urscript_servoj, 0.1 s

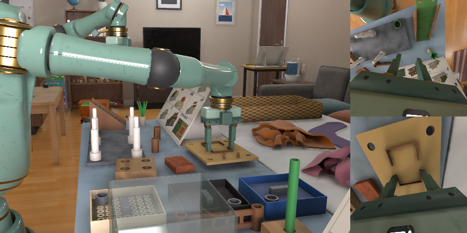R joints 94 27 -90 55 -125 98 -79, 656 -249 38, 0 0 -100, 98 -22 0, 64. L joints 107 38 -74 101 147 -136 67, 515 178 240, 0 -1 -100, 74 67 0, 40. Torso joints 221. Base. Camera -1 -1081 360, 50 84 -21, 86 -51 0
servoj([1.6415, 0.4686, -1.5705, 0.9524, -2.1762, 1.7153, -1.3815]) # right
rq_move(107) # right
servoj([1.8602, 0.6669, -1.2891, 1.7548, 2.5614, -2.3696, 1.1608]) # left
rq_move(163) # left
set_torso([0.221])
set_base([0.000, 0.000, 0.0000])

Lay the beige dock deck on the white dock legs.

servoj([1.6499, 0.4757, -1.5720, 0.9667, -2.1772, 1.7218, -1.3774]) # right
rq_move(130) # right
servoj([1.8603, 0.6665, -1.2892, 1.7539, 2.5611, -2.3699, 1.1604]) # left
